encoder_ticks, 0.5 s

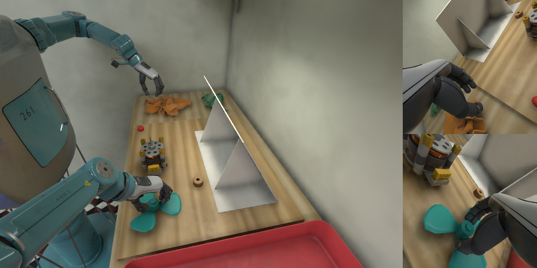R joints 81 58 -112 126 22 -49 74, 412 -192 43, 0 0 -100, 92 39 0, 45, tips 15 17 124, 24 77 125, 7 77 125. L joints 111 82 -118 128 64 -45 32, 429 308 167, 0 0 -100, -92 39 0, 32, tips 15 -23 124, 24 -70 125, 6 -70 125. Torso joints 319. Base. Camera 482 -548 547, 16 79 -60, 98 -20 1
2971,2711,769,3478,2297,1486,2884,45,15,17,124,24,77,125,7,77,125,3313,2985,708,3502,2774,1532,2417,32,15,-23,124,24,-70,125,6,-70,125,319,0,0,2048

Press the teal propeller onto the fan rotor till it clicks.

2917,2674,824,3505,2267,1304,3052,46,16,16,124,24,77,125,7,77,125,3313,2985,708,3502,2774,1532,2417,32,15,-24,124,24,-69,125,6,-70,125,319,0,0,2048
